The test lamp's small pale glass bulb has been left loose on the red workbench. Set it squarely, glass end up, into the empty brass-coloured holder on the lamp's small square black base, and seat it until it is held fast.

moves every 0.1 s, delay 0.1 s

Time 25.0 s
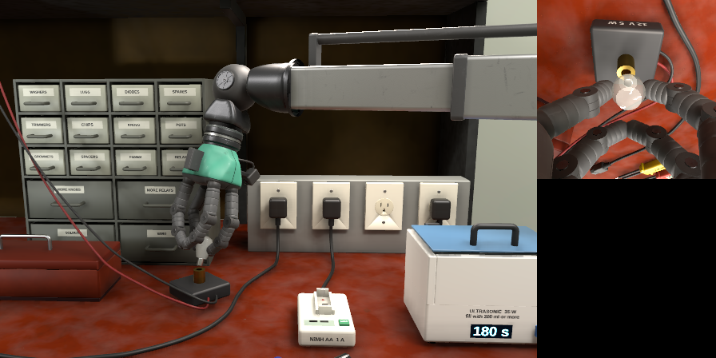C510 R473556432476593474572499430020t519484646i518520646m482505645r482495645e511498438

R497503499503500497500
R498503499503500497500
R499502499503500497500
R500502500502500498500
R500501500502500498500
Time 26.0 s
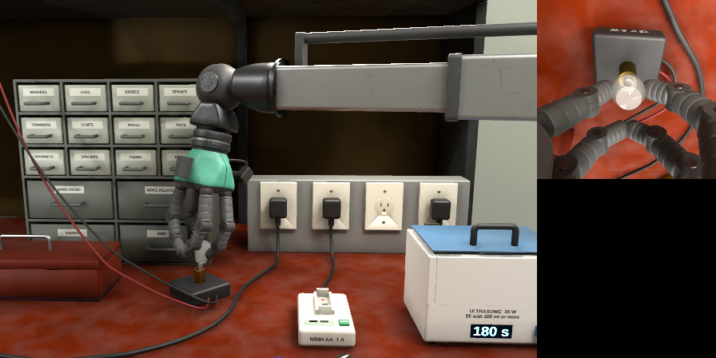C510 R472558432484597482572499430020t519484646i518520646m482505645r482495645e505498433

R497504497507500493500
R497503497508500493500
R497502496509500492500
R497502496508500492500
hold
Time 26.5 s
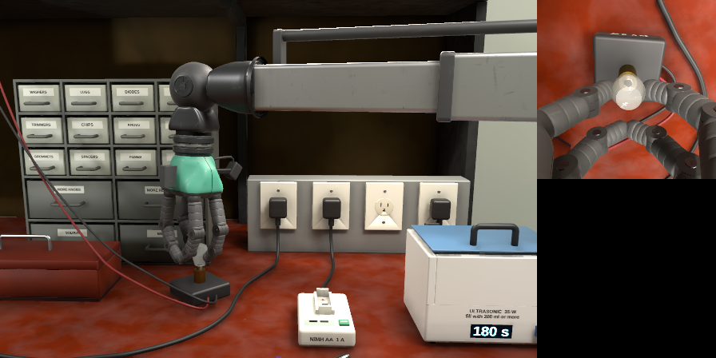C510 R471560431497600496572499430020t519484646i518520646m482505645r482495645e497498425

R500500500501500499500
R500499500
hold
hold
hold
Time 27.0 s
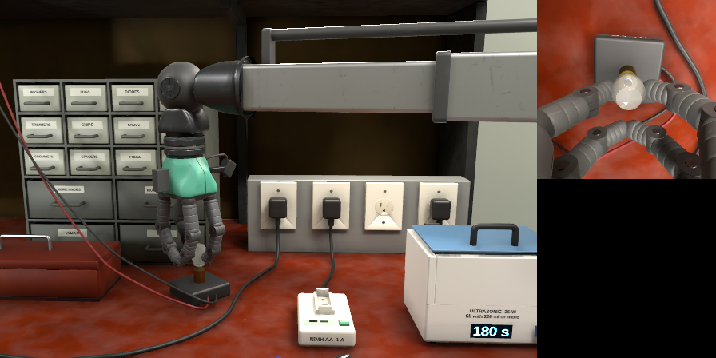C510 R471560430501600500571499430020t519484646i518520646m482505645r482495645e494498423

hold
R500501500
R500503500
R500504500
R500504500
R500503500
R500502500
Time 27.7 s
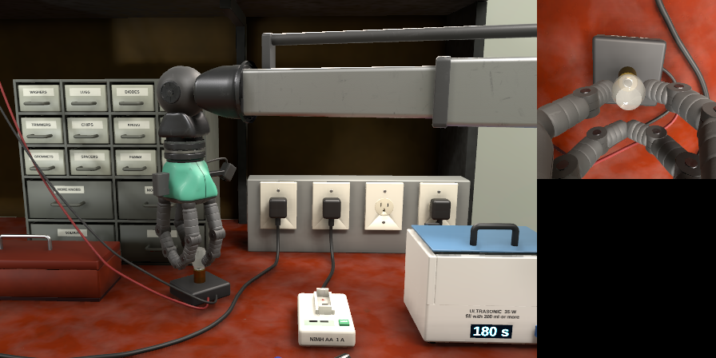C510 R471561430501600500571499430019t519484646i518520646m482505645r482495645e494500423

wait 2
R500501500500500500500
Rt500525487i500465482m500470480r500530480
Rt500533480i500454471m500460468r500540468
Rt500534479i500453470m500460467r500540467
Rr500540467
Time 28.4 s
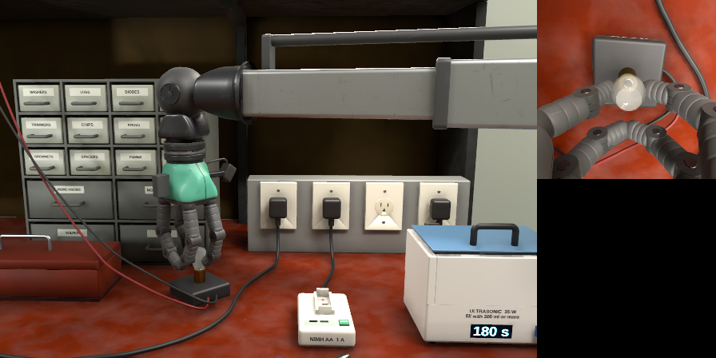C510 R471561430501600500572500430018t519485646i518519646m482505645r482495645e494500422

Rt499533480
hold
hold
R500501499
R500503499
R500504500
